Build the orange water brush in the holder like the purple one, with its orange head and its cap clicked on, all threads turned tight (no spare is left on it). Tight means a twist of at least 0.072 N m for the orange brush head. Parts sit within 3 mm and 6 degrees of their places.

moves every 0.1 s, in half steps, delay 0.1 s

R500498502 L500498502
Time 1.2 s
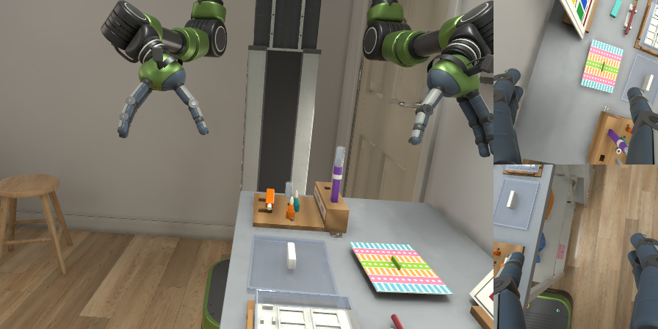C516 R464534429514583446402503479126t500425646i512574647m488574647e470489536 L592529410498590457403488480126t500575645i512426647m488426647e594485523

B498496500
B493487500
B486475500
B479463500
B474453500
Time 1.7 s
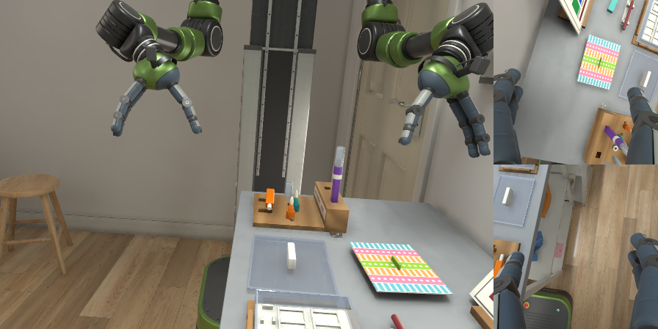C516 R458534432513583446402502479126t500425646i512574647m488574647e465489539 L586530413497590457403488480126t500575645i512426647m488426647e589485526

B471447500
B469445500
B470447501
B474453501
B479461500
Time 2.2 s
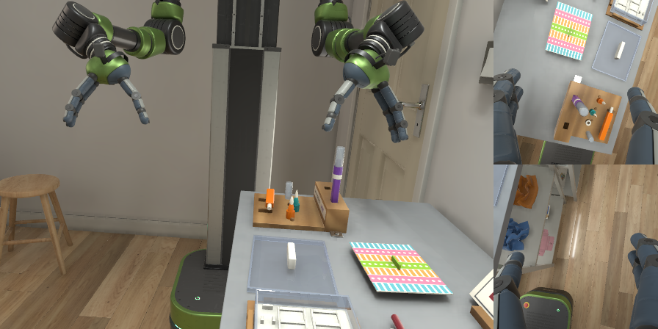C516 R428534448514583446402503479126t500425646i512574647m488574647e438489553 L556529429498590457403489480126t500575645i512426647m488426647e562485540

B484472500
B490484500
hold
hold
hold
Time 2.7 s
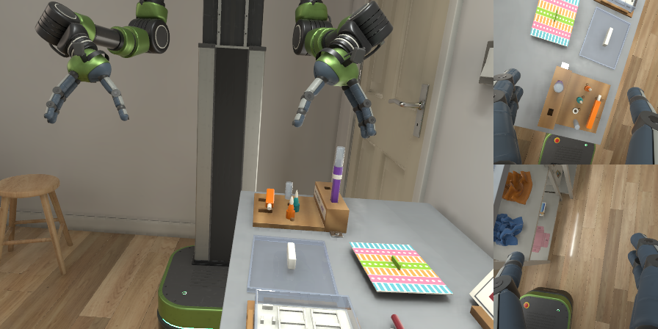C516 R418534453514583446402503479126t500425646i512574647m488574647e425489560 L546529434498590456403489480126t500575645i512426647m488426647e549485547

hold
hold
hold
L486494508506504498500t500492500i500508500m500508500
L478494509514506498500t500488500i500512500m500512500
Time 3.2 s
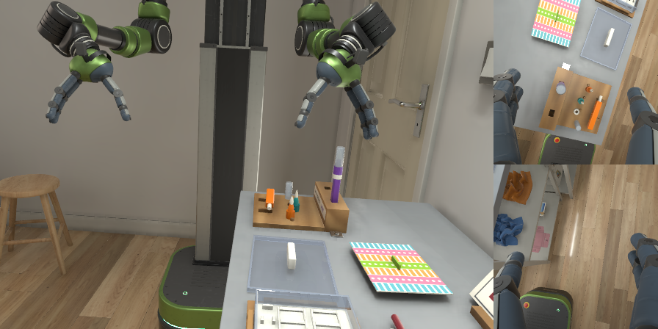C516 R419534453514583446402503479126t500425646i512574647m488574647e425489560 L546529434498590457403489480126t500575645i512426647m488426647e549485547

L460494515524512495500t500489500i500511500m500511500
L445496521532516495500t500489500i500511500m500511500
L431500528538520493500t500489500i500511500m500511500
L423502530542522493500t500489500i500511500m500511500
L419504532542522493500t500489500i500511500m500511500
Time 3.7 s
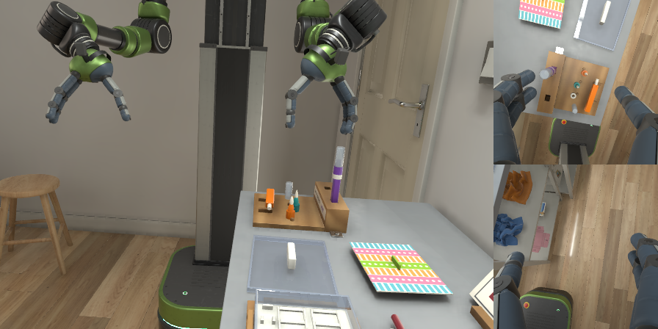C516 R419534453514583446402503479126t500425646i512574647m488574647e425489560 L537529438498596474401495488094t500557646i512445647m488445647e547483542

L419506532544522493500t500489500i500511500m500511500
L419510532542520493500t500489500i500511500m500511500
L425514530542520493500t500489500i500511500m500511500
L437516526536518495500t500489500i500512500m500512500
L452518519528514497500t500488500i500512500m500512500
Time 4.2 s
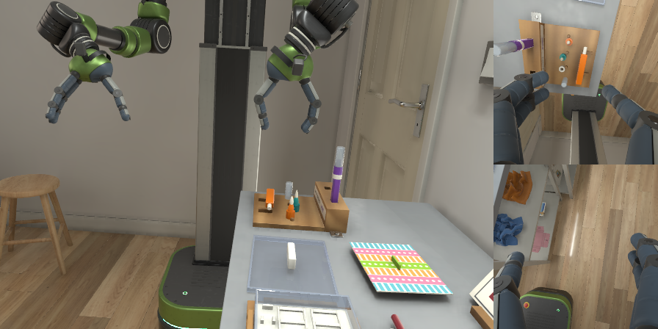C516 R419534453514583446402503479126t500425646i512574647m488574647e425489560 L522532444501600502400501502062t500540646i512461647m488461647e542477531

L472520513t500488500i500512500m500512500
L488522508t500487500i500512500m500512500
L496516506502502500500t500490497i500508498m500508498
Lt500497500i500503500m500503500
Lt500492497i500506498m500506498
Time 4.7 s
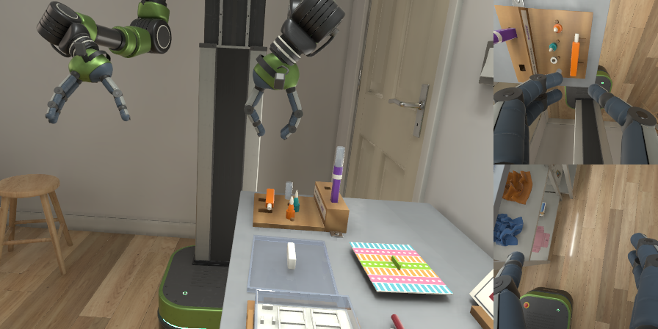C516 R419534453514583446402503479126t500425646i512574647m488574647e425489560 L517535446503599512400502507029t500523645i512477646m488477646e539473525

Lt500482494i500514496m500514496
Lt500497500i500502500m500502500
Lt500506503i500497502m500497502
Lt500511504
hold
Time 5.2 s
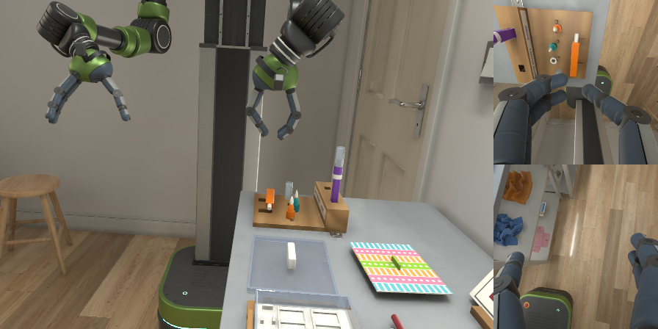C516 R419534453514583446402503479126t500425646i512574647m488574647e425489560 L517536446503599512400502507021t500519645i512481646m488481646e539473525

L502498504
L504496504
hold
hold
hold
hold
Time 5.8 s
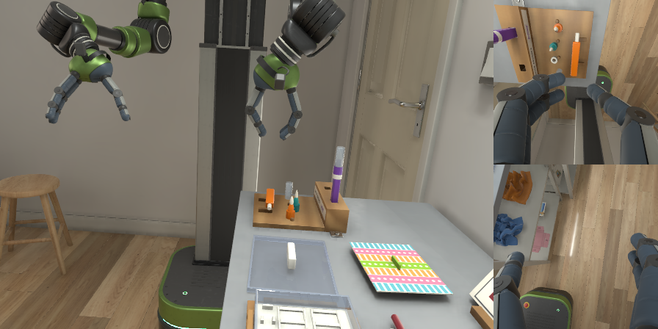C516 R419534453514583446402503479126t500425646i512574647m488574647e425489560 L517536447503599512400502507027t500523645i512479647m488479647e539473525

R502506502e498508496 L500506502e500504496
R502520502e498520496 L500520502e500518496
R502538502e498538496 L500538502e500534496
R500554502e498548496 L502556502e500546494
R500564502e498554496 L502564502e500552494
R500564502e498556496 L502566502e500554496
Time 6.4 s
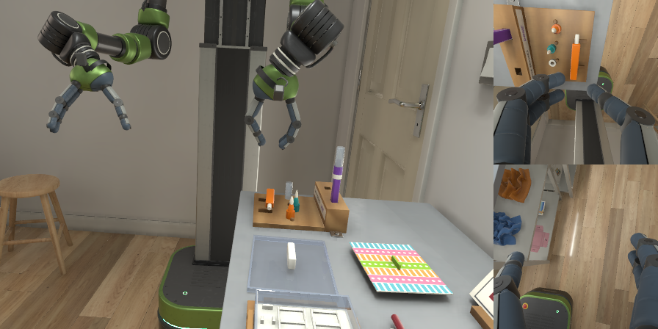C516 R419541453514583446402503479126t500425646i512574647m488574647e425494560 L517542446503599512400502507027t500523645i512479647m488479647e539477525

R500560502e500556496 L500560502e500554496
R500556502e500556496 L500556502e500554496
R500556502e500556496 L500554502e500554496
R502554502e500556496 L500554502e500554496
R502554502e500556496 L500554502e500554496
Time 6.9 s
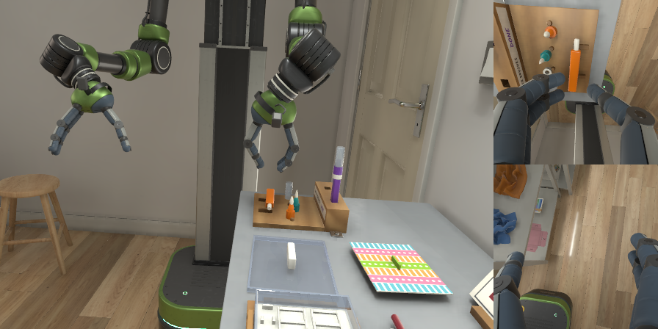C516 R419553453514583446402503479126t500425646i512574647m488574647e425505560 L517554446503599512400502507027t500523645i512479647m488479647e539488525

R502552502e500556496 L502554502e500554496
R500548502e500556496 L502548502e500556498
R500536502e498552496 L502536502e500550498
hold
L500508504
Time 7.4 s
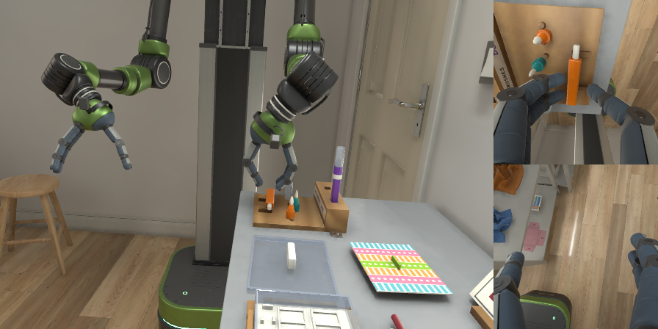C516 R419562453514583446402503479126t500425646i512574647m488574647e425516560 L517563446503599512400502507027t500523645i512479647m488479647e539499525

hold
hold
hold
L504520498
L506540494
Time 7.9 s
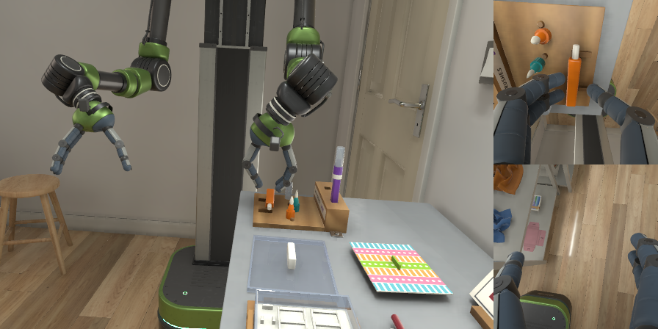C516 R419563453514583446402503479126t500425646i512574647m488574647e425518560 L517564447503599512400502507027t500523645i512479647m488479647e539502525

L506554494
L504552496
L502536500
hold
hold
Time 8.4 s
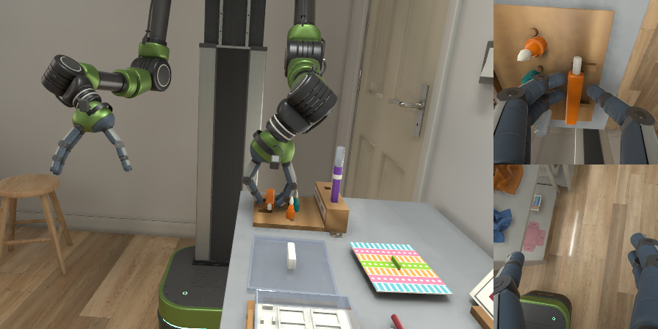C516 R419563453514583446402503479126t500425646i512574647m488574647e425518560 L518573445503599512400502507027t500523645i512479647m488479647e539500522

hold
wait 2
Lt500495500i500506500m500506500
hold
Lt500495500i500506500m500506500
Lt500495500i500506500m500506500
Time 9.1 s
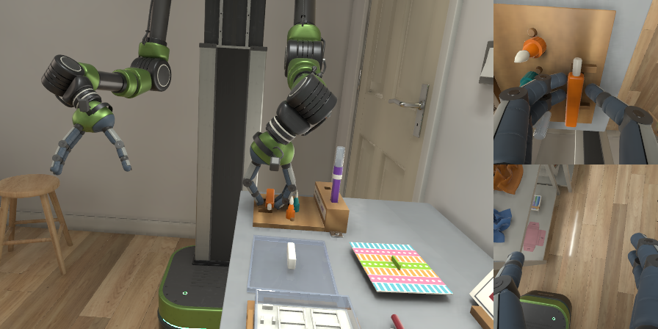C516 R419563453514583446402503479126t500425646i512574647m488574647e425518560 L518574445503599512400502507020t500519646i512482647m488482647e539500522

Lt500495500i500506500m500506500
Lt500499499i500502499m500502499
Lt500491496i500507497m500507497
Lt500483492i500513494m500513494
Lt500478490i500516493m500516493
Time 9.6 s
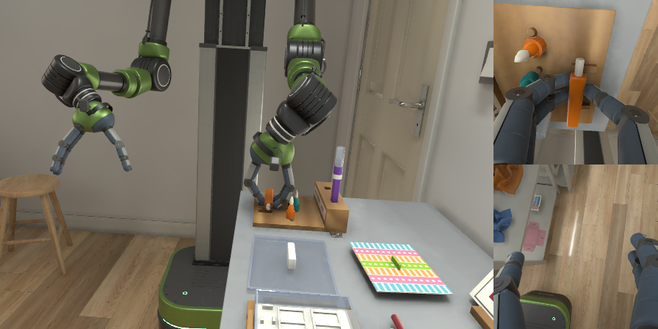C516 R419563453514583446402503479126t500425646i512574647m488574647e425518560 L518574446503599512400502507014t500517645i512486647m488486647e539500522

Lt500480491m500516493
L502498502i500517493m500517493
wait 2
L500486502
L500472502
L500452502
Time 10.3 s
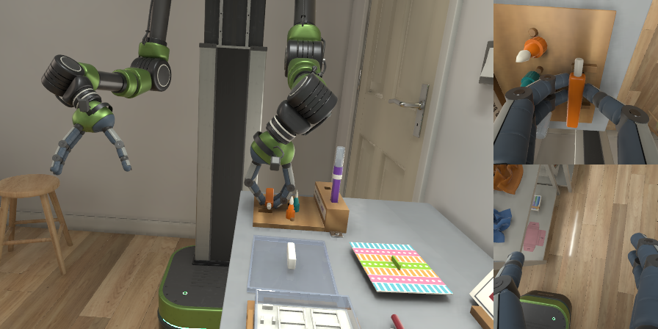C516 R419563453514583446402503479126t500425646i512574647m488574647e425518560 L518573445503599512400502507012t500515645i512486647m488486647e539500522

L500438502498502500500
L502436504492510496500
L504442506484524490500
L506454508472546481500
L506464512459566475500
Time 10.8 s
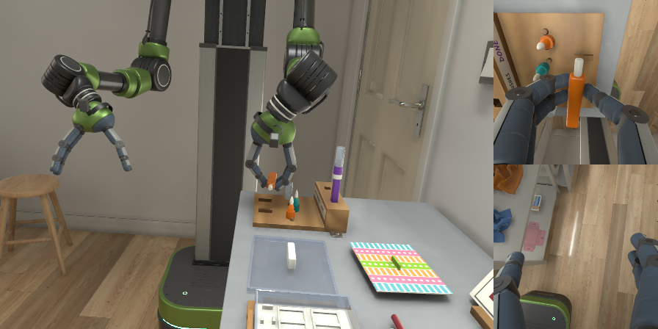C516 R419563453514583446402503479126t500425646i512574647m488574647e425518560 L518562446506600506401505514012t500515645i512486647m488486647e539502526

L510472512453582469500
L510478514453592467500
L514480514457598467500
L514480512461602465500
L516482512467606465500
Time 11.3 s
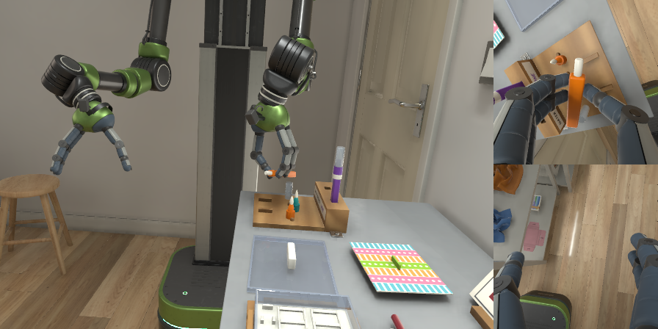C516 R419563453514583446402503479126t500425646i512574647m488574647e425518560 L521557447518593468427534559012t500515645i512486647m488486647e536509538

L516482512473610463500
L518484512479614463500
L518484510485618460500
L520484510491620460500
L520482508497620458500
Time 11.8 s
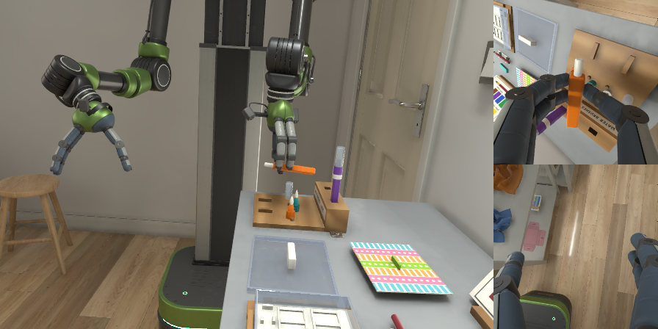C516 R419563453514583446402503479126t500425646i512574647m488574647e425518560 L524554447505582443495557582012t500515645i512486647m488486647e537514548

L520484510505618456500
L518484508509618454500
L518484508517616454500
L518484506521614451500
L518484506527610449500
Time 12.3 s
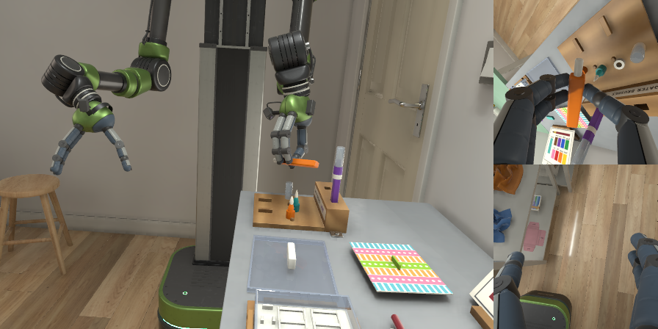C516 R419563453514583446402503479126t500425646i512574647m488574647e425518560 L527551448485586451570544556012t500515645i512486647m488486647e537514550

L518484506531606447500
L516484504535602445500
L514484504539598445500
L514486504543592443500
L514486504545588441500
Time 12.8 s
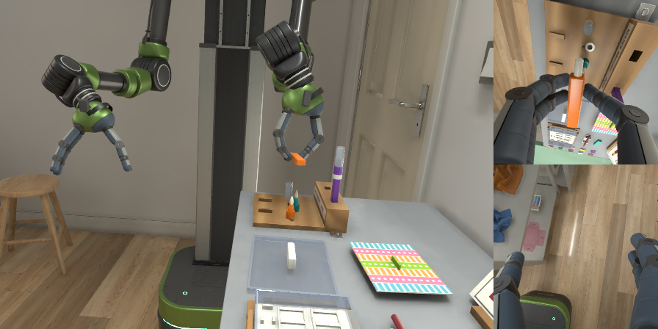C516 R419563453514583446402503479126t500425646i512574647m488574647e425518560 L530548449493598480600507499012t500515645i512486647m488486647e535512544

L512488504547584439500
L512488506547580439500
L512490506548574437500
L512490506548568435500
L512492506550564435500
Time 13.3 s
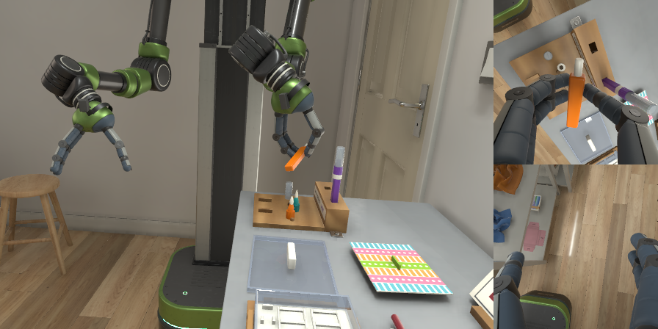C516 R419563453514583446402503479126t500425646i512574647m488574647e425518560 L533546450531595506580478444012t500515645i512486647m488486647e529509539

L512494506550560433500
L512494508552556431500
L514496508552552431500
L514496510550548429500
L516498510550546427500
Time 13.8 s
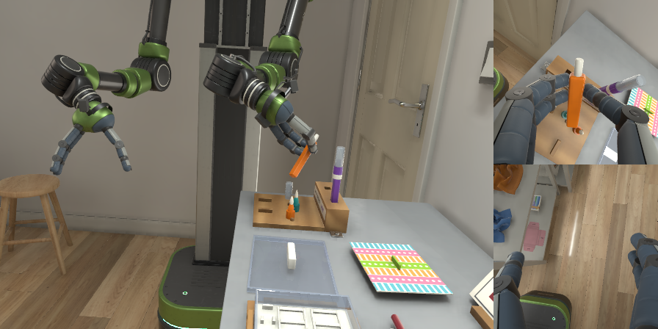C516 R419563453514583446402503479126t500425646i512574647m488574647e425518560 L537545452574566515539476411012t500515645i512486647m488486647e524508538

L518500512550542427500
L524502511548536427500
L542506517539528439500
L561514523529520455500
L561526523515512474500
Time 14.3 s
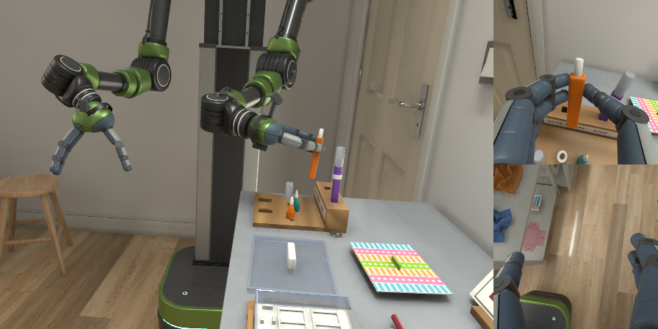C516 R419563453514583446402503479126t500425646i512574647m488574647e425518560 L542544453598521507508496400012t500515645i512486647m488486647e523509541

L546536519
L526530511
hold
hold
L502502502
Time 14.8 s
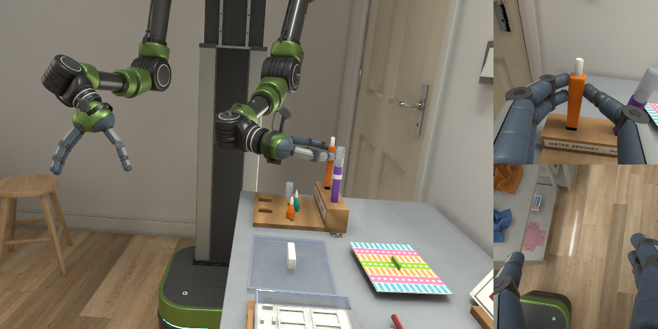C516 R419563453514583446402503479126t500425646i512574647m488574647e425518560 L549549456599512504504500400012t500515645i512486647m488486647e526512545

hold
R502498502
L502500502
L502506502
L504512502500502500500
L504516502
L504516502t500482492i500517492m500517492
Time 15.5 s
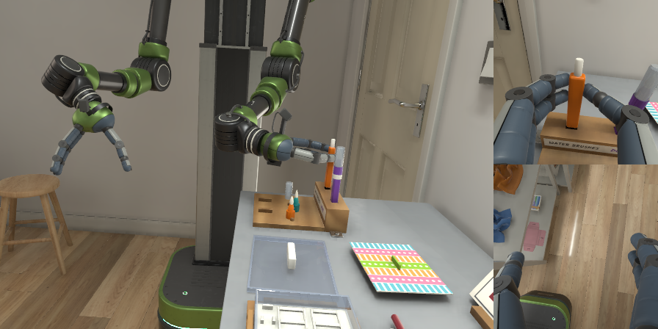C516 R419563453514583446402503479126t500425646i512574647m488574647e425518560 L550550456599513504504500400012t500515645i512486647m488486647e526511545

L502512504
hold
hold
hold
hold
L502512502
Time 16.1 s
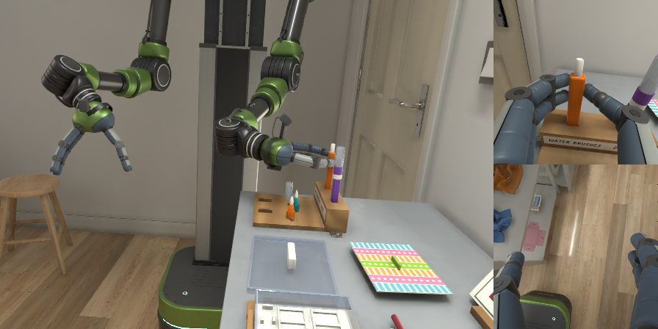C516 R419563453514583446402503479126t500425646i512574647m488574647e425518560 L550553456599513503503500400012t500516645i512486646m488486646e526511545

L502524502
L502534502
L502538502
L500538502
L500534502
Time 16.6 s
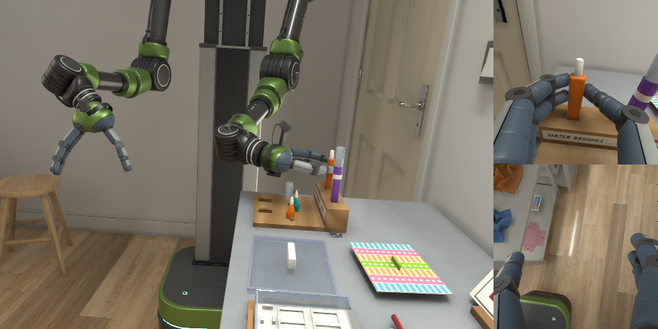C516 R419563453514583446402503479126t500425646i512574647m488574647e425518560 L550557456599512503503500400012t500516645i512486646m488486646e525510542

L500524502
hold
hold
hold
hold
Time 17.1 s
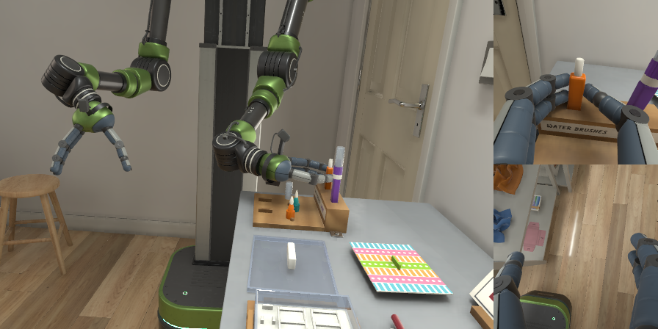C516 R419563453514583446402503479126t500425646i512574647m488574647e425518560 L550561456599512503503500400012t500516645i512487646m488486646e523507538

hold
Lt500491497i500509497m500509497
L502502502500500500500t500501500i500501500m500501500
Lt500502500i500499500m500499500
Lt500502500i500497500m500497500
Lt500503500i500496500m500496500
Lt500505500i500494500m500494500
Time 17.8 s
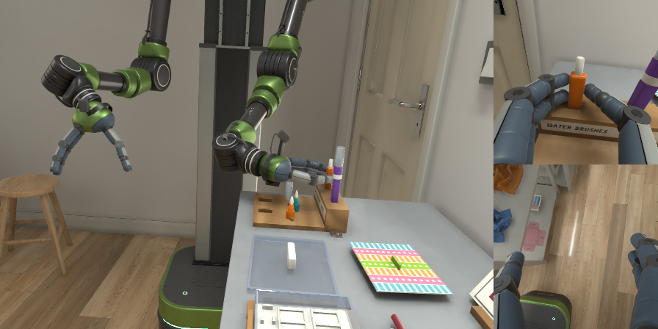C516 R419563453514583446402503479126t500425646i512574647m488574647e425518560 L550562456599512503503500400016t500518645i512485647m488484647e523507538

Lt500504500
hold
hold
hold
hold
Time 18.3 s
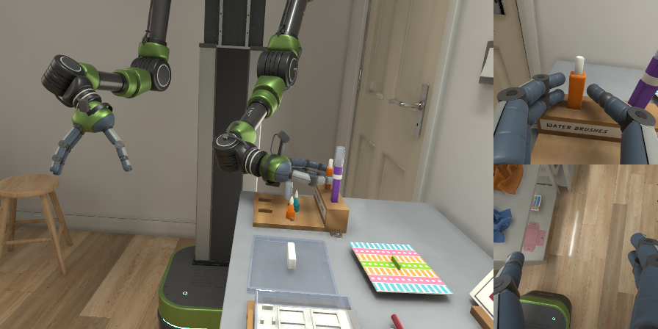C516 R419563453514583446402503479126t500425646i512574647m488574647e425518560 L550562456599512503503500400027t500523645i512479647m488479647e523507538

hold
hold
L490488502t500499500i500502499m500502499
L478478503492500502500t500496499i500505499m500505499
L470472503470496513500t500499500i500502500m500502500
L468470501443492523500i500499500m500499500
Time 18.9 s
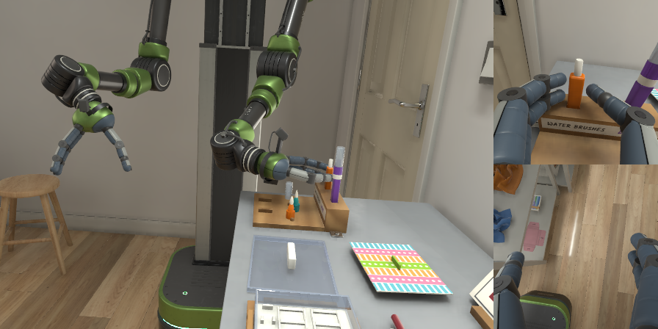C516 R419563453514583446402503479126t500425646i512574647m488574647e425518560 L548560456599513503503498400022t500521645i512481646m488481646e523508538

L470470501419484536500t500501501
L472472499403476542500
L476476497397470547500
L480480496395466549500
L484486496395464551500
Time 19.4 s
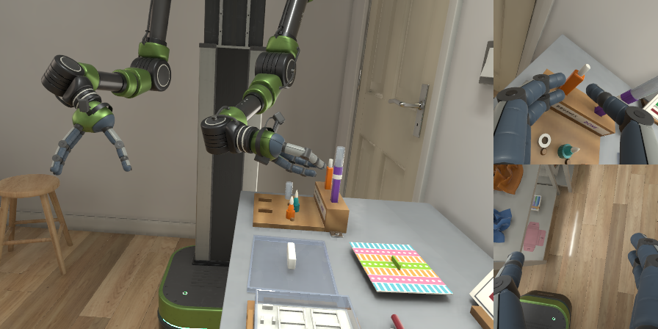C516 R419563453514583446402503479126t500425646i512574647m488574647e425518560 L542556455592539501522448418025t500522646i512479646m488479646e522508540

L488490498397462553500
L492494498399462554500
L494498498401460556500
L496498500403460558500
L498500500405458560500
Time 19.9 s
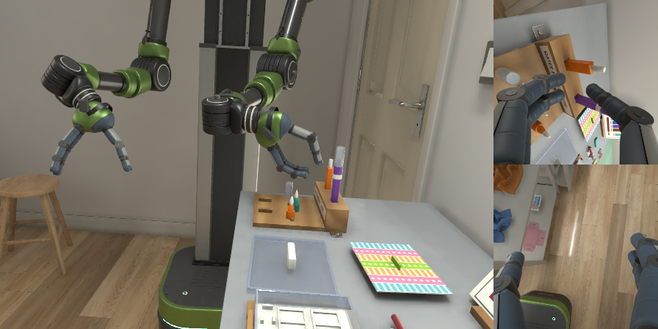C516 R419563453514583446402503479126t500425646i512574647m488574647e425518560 L539555454574566485562425475025t500522646i512479646m488479646e523509542

L500498502407456562500
L500496502410454564500
L498494502412450568500
L498494502414448570500
L496492504418442572500
